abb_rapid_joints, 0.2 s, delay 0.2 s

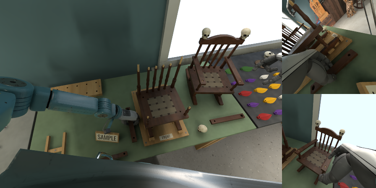R joints 41 55 -19 65 89 -71 -15, 525 -444 1048, -8 42 -90, 98 18 -1, 39, tips 15 9 124, 15 84 125, 6 44 75. L joints 59 34 -112 88 49 -15 8, 358 92 775, 0 0 -100, -34 94 0, 21, tips 15 -28 124, 24 -64 125, 6 -64 125. Torso joints 416. Base. Camera 106 8 1459, 55 6 -84, 12 -99 0
T_ROB_R: MoveAbsJ [41.5,55.3,-18.8,65.0,89.2,-71.5,-15.4], vmax, fine, tool0;
T_ROB_R: g_MoveTo 39.4;
T_ROB_R: Set_thumb [15.1,9.5,124.3];
T_ROB_R: Set_index [15.3,83.9,125.4];
T_ROB_R: Set_middle [6.2,43.7,74.7];
T_ROB_L: MoveAbsJ [58.7,33.7,-112.5,87.8,49.1,-14.7,7.6], vmax, fine, tool0;
T_ROB_L: g_MoveTo 21.4;
T_ROB_L: Set_thumb [15.0,-27.8,124.3];
T_ROB_L: Set_index [23.5,-64.2,125.4];
T_ROB_L: Set_middle [6.2,-64.2,125.1];
Set_torso [415.8];
Set_base [0.0,0.0,0.0];

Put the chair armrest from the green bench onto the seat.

T_ROB_R: MoveAbsJ [41.4,55.4,-18.8,65.2,89.2,-71.5,-15.4], vmax, fine, tool0;
T_ROB_R: g_MoveTo 39.5;
T_ROB_R: Set_thumb [15.1,9.3,124.3];
T_ROB_R: Set_index [15.2,83.1,125.5];
T_ROB_R: Set_middle [6.2,43.8,74.8];
T_ROB_L: MoveAbsJ [59.5,35.4,-111.7,90.7,48.6,-16.4,8.0], vmax, fine, tool0;
T_ROB_L: g_MoveTo 6.4;
T_ROB_L: Set_thumb [16.9,-44.1,119.9];
T_ROB_L: Set_index [22.5,-56.2,123.4];
T_ROB_L: Set_middle [5.8,-57.3,122.9];
Set_base [-0.1,0.2,0.0];
